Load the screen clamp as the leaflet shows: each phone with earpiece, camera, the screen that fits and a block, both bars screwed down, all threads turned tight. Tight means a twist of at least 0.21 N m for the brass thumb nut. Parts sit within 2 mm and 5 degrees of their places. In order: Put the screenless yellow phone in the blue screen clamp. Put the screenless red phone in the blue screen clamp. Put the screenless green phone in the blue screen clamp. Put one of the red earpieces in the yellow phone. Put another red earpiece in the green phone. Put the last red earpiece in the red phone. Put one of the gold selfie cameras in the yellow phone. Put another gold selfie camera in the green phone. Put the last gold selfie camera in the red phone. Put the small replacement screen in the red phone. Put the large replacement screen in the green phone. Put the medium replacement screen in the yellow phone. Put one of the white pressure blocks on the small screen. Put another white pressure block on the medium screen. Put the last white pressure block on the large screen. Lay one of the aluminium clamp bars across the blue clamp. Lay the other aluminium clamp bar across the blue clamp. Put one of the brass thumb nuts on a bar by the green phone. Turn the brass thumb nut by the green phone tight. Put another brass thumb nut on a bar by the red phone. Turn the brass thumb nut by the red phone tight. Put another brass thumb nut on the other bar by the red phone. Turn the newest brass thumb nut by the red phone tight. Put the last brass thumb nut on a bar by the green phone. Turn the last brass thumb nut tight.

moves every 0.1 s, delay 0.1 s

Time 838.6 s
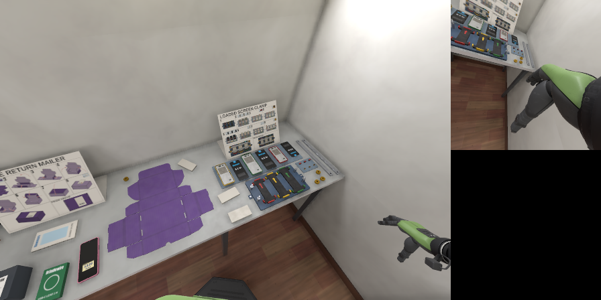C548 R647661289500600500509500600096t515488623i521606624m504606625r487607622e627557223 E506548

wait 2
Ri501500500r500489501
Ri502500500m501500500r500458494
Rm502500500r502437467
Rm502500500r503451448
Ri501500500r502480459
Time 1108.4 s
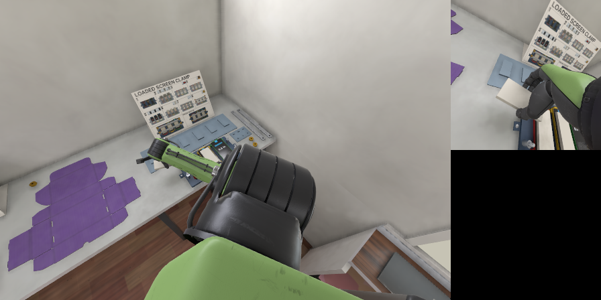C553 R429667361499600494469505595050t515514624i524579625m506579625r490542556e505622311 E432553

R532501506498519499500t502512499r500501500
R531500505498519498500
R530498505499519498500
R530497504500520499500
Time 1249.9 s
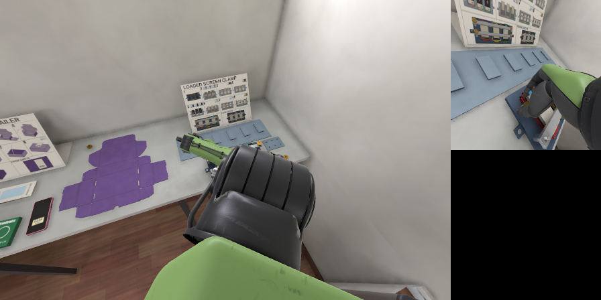C553 R474683384499600499565501576019t514523625i515569625m506544574r490541566e516616321 E432553

R498498476499500501500t499500500
R510499475500500499500t498498500
R519500480501500498500t498499500
R527503483501501496500i499496500
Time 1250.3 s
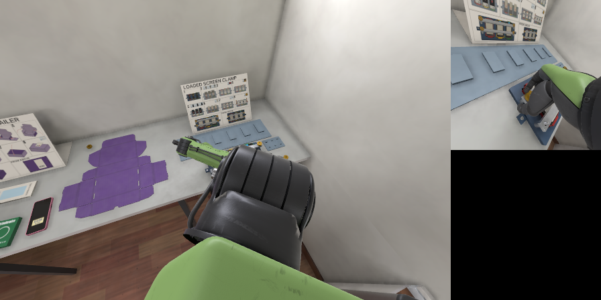C553 R472682377496600499565503576018t516525624i517573626m506544574r490541566e519618318 E432553

R532503491502502496500i496492499
R528501501503502497500i496487498
R512498514502501498500i498495499
R497501520i499500500
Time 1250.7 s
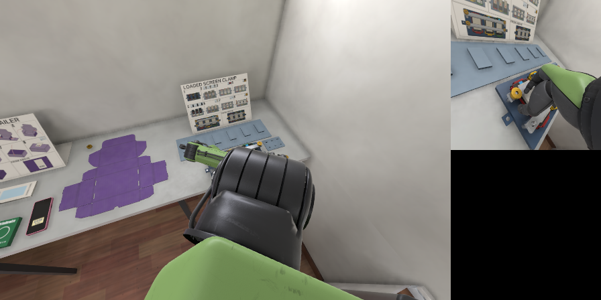C552 R481683375500600502565498576017t515525624i515569625m506544574r490541566e527617318 E432553

R482501524498500500500
R475500522498500502500i500501500
R473498513498500504500t511504501
R477498504499500504500t516510500
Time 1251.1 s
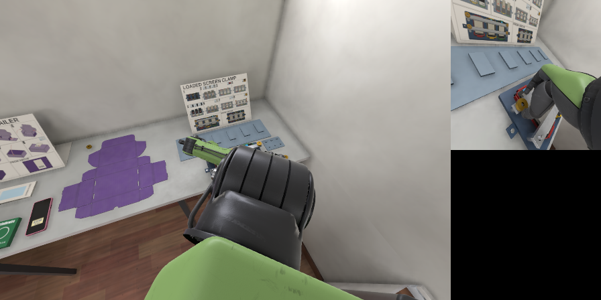C553 R478684382501600500565500576025t502516624i515569625m506544574r490541566e519616321 E432553

R490501497499496502500
R500500495501492500500t501501500
R506499494501489499500t498499500
R505499494501489499500
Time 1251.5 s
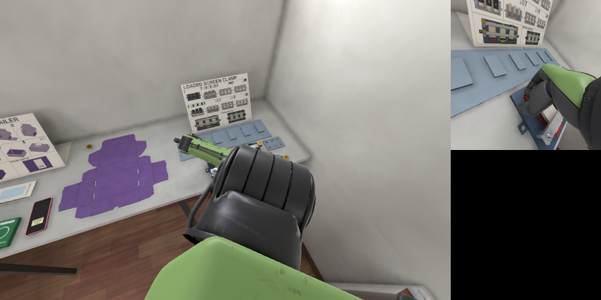C553 R473683382498600499561502579016t517526624i515569625m506544574r490541566e518616319 E432553

R504501495501489499500
R504501496501488499500
R504501495500488498500
R505500495500488498500
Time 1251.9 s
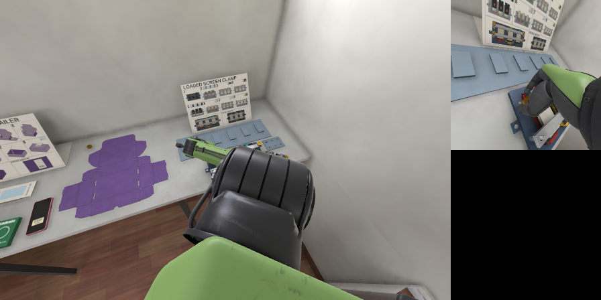C553 R474683380499600500547500588017t515525624i515569625m506544574r490541566e525616319 E432553

R503500496500488498500
R502500497500489498500
R501501498500489497500
R501501498500490497500
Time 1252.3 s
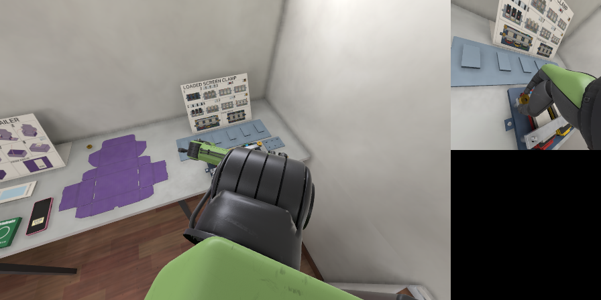C553 R476683379503600500531499595017t515525624i515569625m506544574r490541566e529615319 E432553

R501500499500494498500
R500500499
hold
hold
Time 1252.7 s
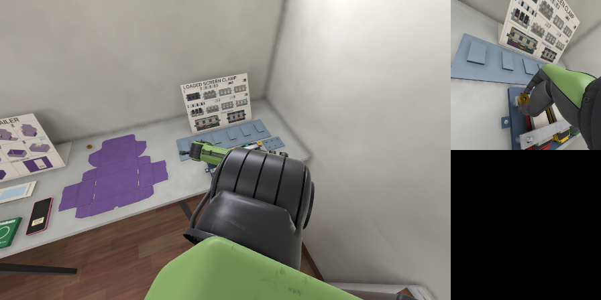C553 R476683378505600500522499597017t515525624i515569625m506544574r490541566e531615319 E432553

Rt500504500i500496500
hold
R500500500i500496500
Rt500504499i501495499
Rt501519495i503481494m500500498r500500498
Rt503531488i505470487m500500497r500500497
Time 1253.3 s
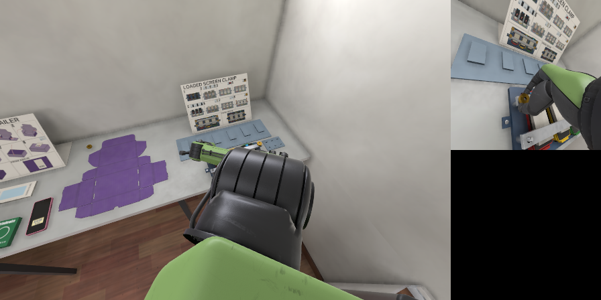C553 R476683378505600500522499597013t515527624i515566625m506544574r490541566e531615318 E432553

Rt504535485i506467484m500500497
Rt504536484i505466484m500500497r500500497
Rt505535484m500500497r500500497
Rm500500497
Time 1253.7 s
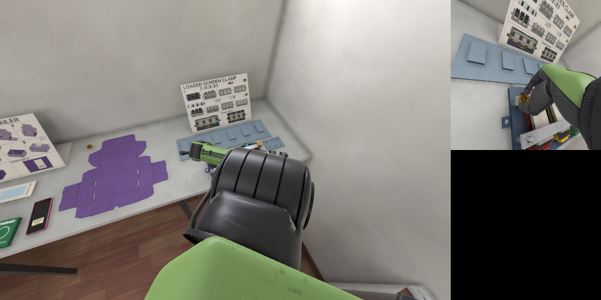C553 R476683378505600500522499597010t514529624i517564625m506544570r490541562e531615318 E432553

Rt506532486i505469485m500500497r500501497
Rt505525491i503476490m500500497
Rt504518494i502483494m500500497r500501497
R500500500500500500500t504522493i503480493m500500497
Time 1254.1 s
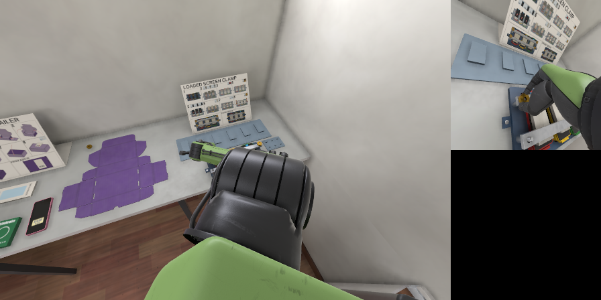C553 R476683378505600500522499597010t515529624i515564625m507544566r490541559e531615318 E432553

Rt504526491i504476491r500501498
Rt504531487i505471487m500501498
Rt505535485i506468485r500501499
Rt505536484i505467484
R500500500
Ri506467484
hold
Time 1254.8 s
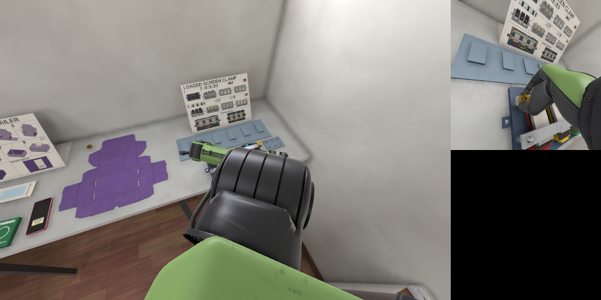C553 R476683378505600500522499598010t515529624i515564625m507545563r490543556e531615318 E432553

hold
R501500500500504501500
R501500499500508502500
R502500499500510502500
R502500499500510502500
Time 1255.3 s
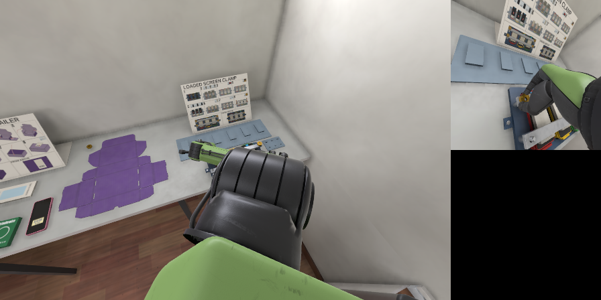C553 R476683378503600500529499596008t518531624i515564625m507545562r490543556e531615318 E432553

R503500498500510502500
R503500498500510501500
R503500498500510501500t502532485i507467483
R504500497500510501500
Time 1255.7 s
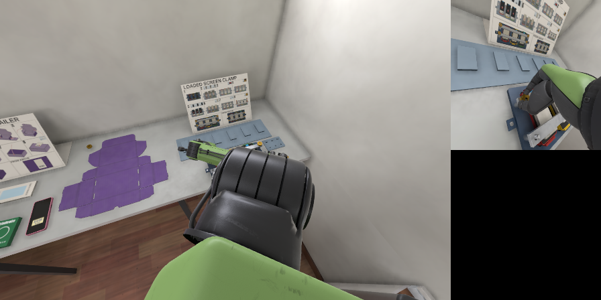C553 R476683378500600500541500591007t517532623i515563625m507545562r490543556e529616318 E432553

R505500497500511500500
R505500497500511500500
R504500497499511499500
R504500496499511499500
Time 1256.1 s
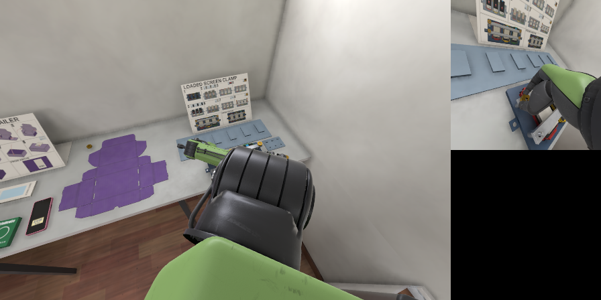C553 R476683378499600501553500585008t515531624i516563625m507545562r490543556e526616318 E432553

R505500496499511499500
R505500496500510499500
R505500496500507499500
hold
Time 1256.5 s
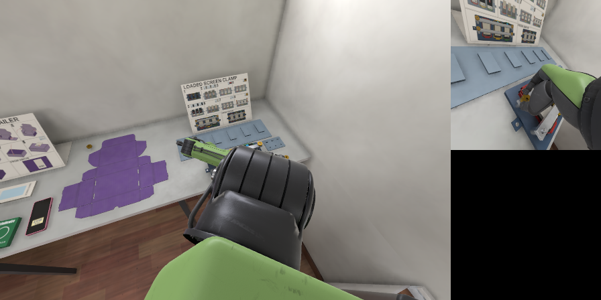C553 R476683378499600500564501577008t513531623i516562624m507545562r490543556e522617318 E432553

R505500495t508534484i505468484
hold
R505500495500502499500
R506500495500505499500t509534484
R507499494500508499500
R507499494500510498500
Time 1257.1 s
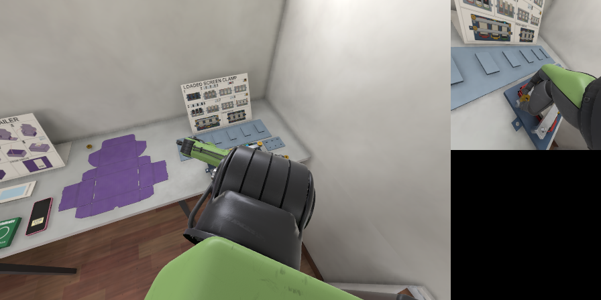C553 R476683378498600500566501575008t514531623i518562625m507545562r490543556e521617318 E432553

R507499493500511498500
R507499493500512499500
R506499493500511499500t505533485
R506499493500508499500
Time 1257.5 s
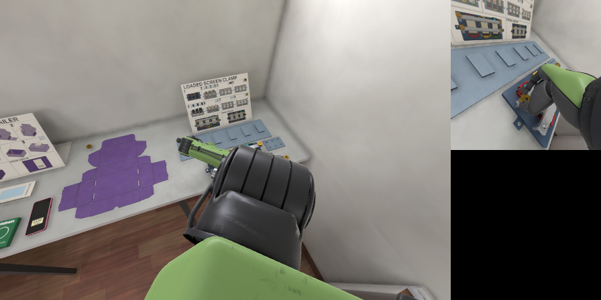C553 R477683378498600501575500566008t514531624i519562625m507545562r490543556e519617318 E432553

hold
R506499492499502498500
hold
hold
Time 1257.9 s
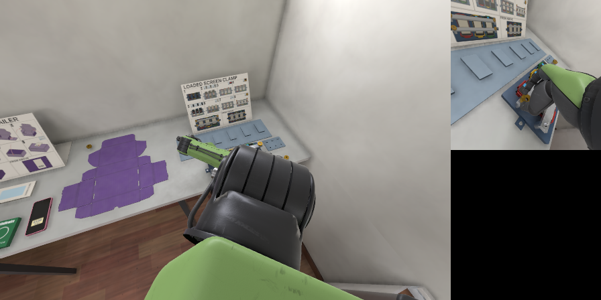C553 R477683378498600502579500561008t512531623i519562625m507545562r490543556e517617318 E432553

R507499492500505499500
R507498491501509499500
R507498491501511499500
R507499491501512499500
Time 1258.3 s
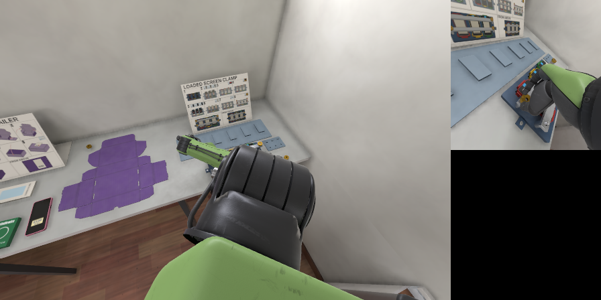C553 R477683378498600503582500558008t511531623i519562625m507545562r490543556e516617318 E432553

R507498490501512499500
R507498490501511499500
R507499490501508499500
hold
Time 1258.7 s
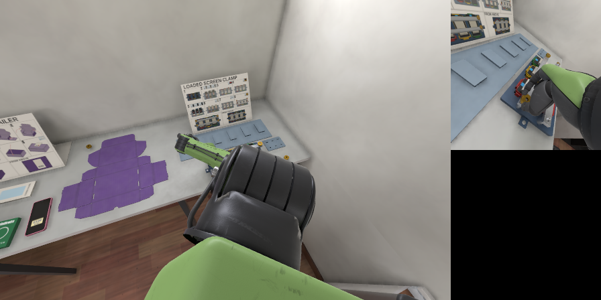C553 R477683378498600505589500546007t509531623i519561624m507545562r490543556e513617318 E432553

hold
R502497496500500500500
hold
hold
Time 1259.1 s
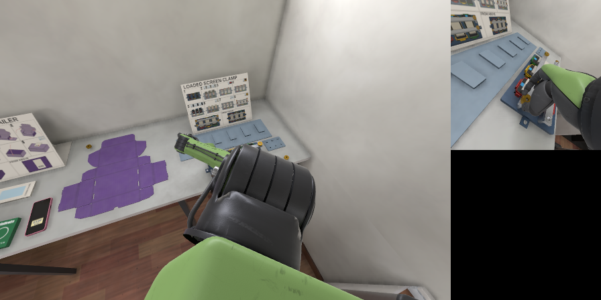C553 R477683378497600506590500544007t508531623i519560624m507545562r490543556e513617318 E432553

hold
R503497495500501499500
R501498498500500500500 B500500500
hold
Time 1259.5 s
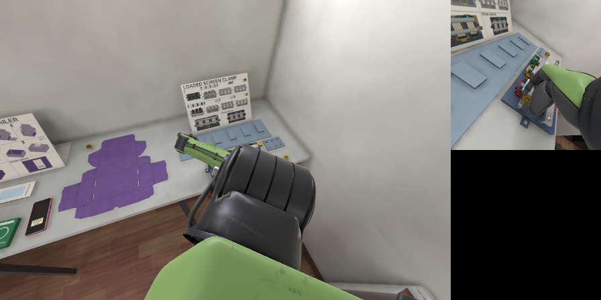C553 R476683378496600507590500544007t507531623i519560624m507545562r490543556e512617319 E432553

hold
hold
hold
R501499499500500500500
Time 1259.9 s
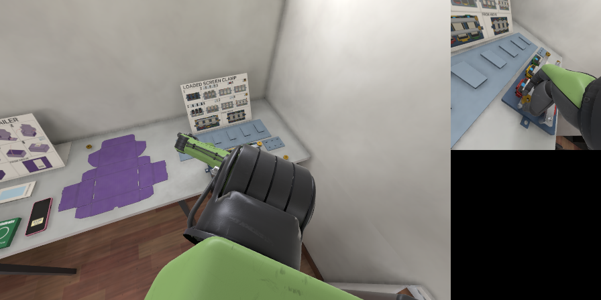C553 R476683379496600506589501545006t506531623i518560624m507545562r490543556e512617319 E432553

hold
hold
hold
Rt509523492i502480491
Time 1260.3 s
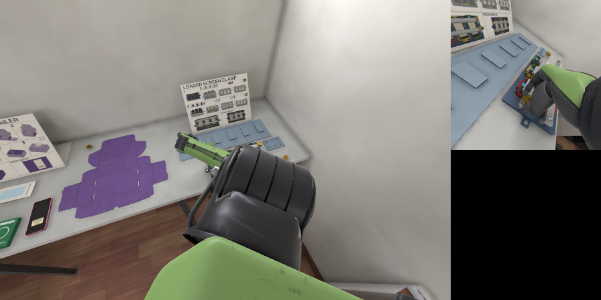C553 R475683380496600506589501545006t506531623i518559624m507545562r490543556e511617320 E432553

Rt502505499i500495499
Rt500499500i499503501
Rt500497500i498504500
Rt501497500i499504500
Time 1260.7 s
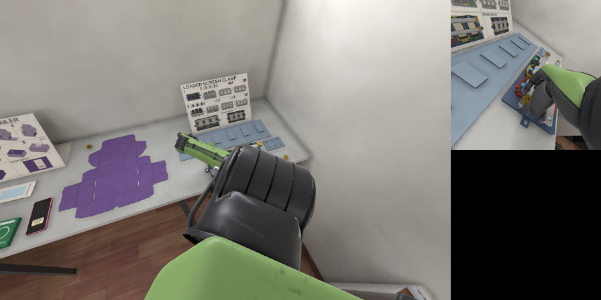C553 R476683380496600507589501545007t505530623i520559625m507545562r490543556e511617320 E432553

Rt502494500i499507500m500500501r500500501
Rt506492501i498511501m500499505r500498505
Rt507495501i498512501m500499506r500499505
Rt506499501i497505501m500500506r500499505
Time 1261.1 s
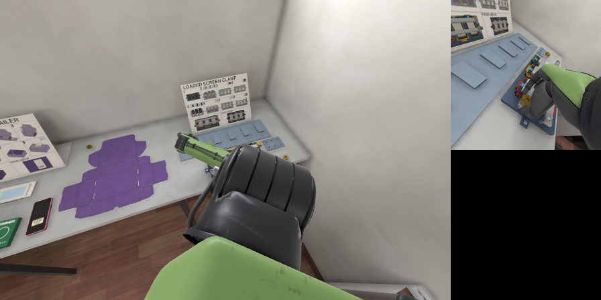C553 R476683380496600506589501545018t508523623i519568625m507544564r490542557e511617320 E432553

Ri497499500m500500506r500499505
Rm500500505r500499504
Rt501500500r500499503
Rt501500500
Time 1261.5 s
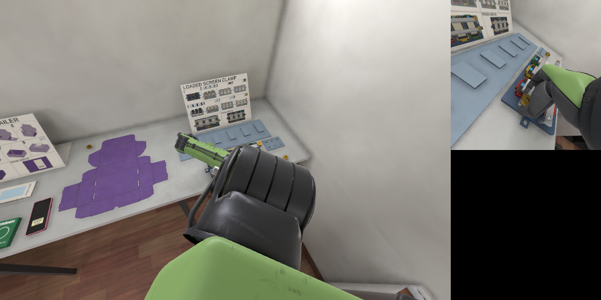C553 R476683380496600506589501545021t514522624i515572625m507544572r490541564e511617320 E432553

Rm500500501
hold
R501499499499500499500
R503499495497498497500
R503500493496494497500
R501501496496490498500
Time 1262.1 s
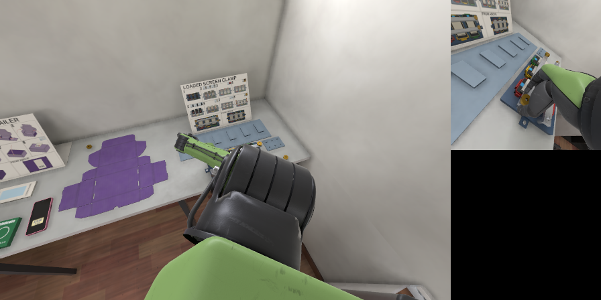C553 R476683379498600505589500546021t515522624i515571625m507544574r490540566e511617320 E432553

R498501501497488499500
R499501502498486499500
R499501501499484500500
R500500500500483500500
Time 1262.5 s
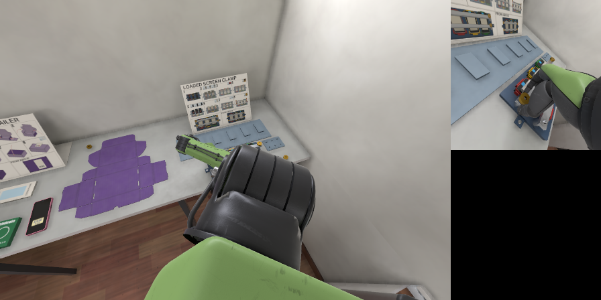C553 R476683378500600500580501560021t515522624i515571625m507544574r490540566e514617319 E432553

R500500499500482501500
R500500499501482501500
R499500500501482500500
R499500500500483499500
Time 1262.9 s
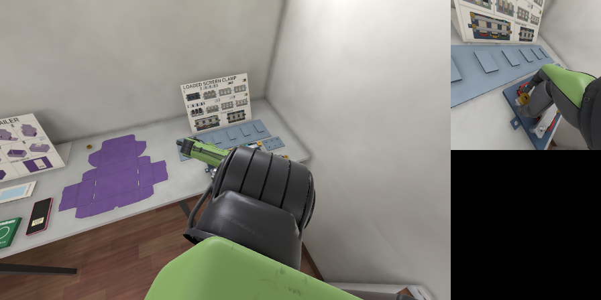C553 R476684378499600500563501578021t515522624i515571625m507544574r490540566e522617319 E432553

R499500500500483499500
R499500500500483499500
R499500500500482498500
R499500500500482497500
